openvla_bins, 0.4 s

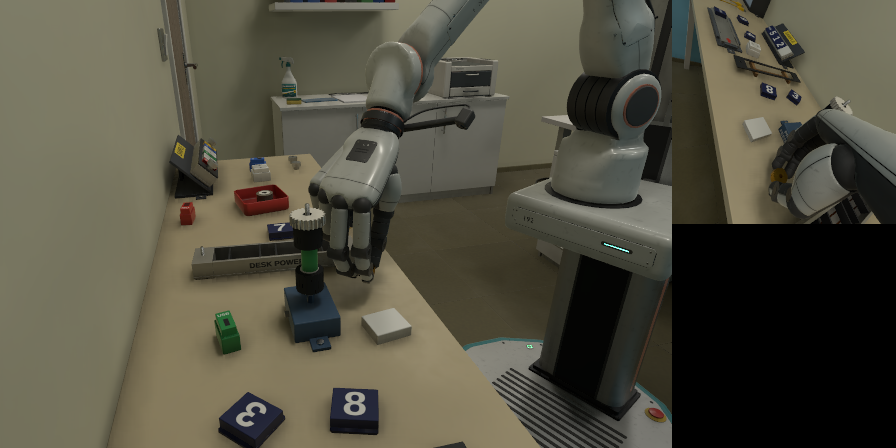R 45 58 675, 1 92 40, -54 34 -77, 15, tips 22 48 176, 33 85 178, 8 83 178, -14 58 84, -30 58 76. Camera 366, -1 -92 -40

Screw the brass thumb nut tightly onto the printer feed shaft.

125 67 99 128 128 128 1 128 128 128 128 128 128 128 128 128 127 129 125 127 129 125
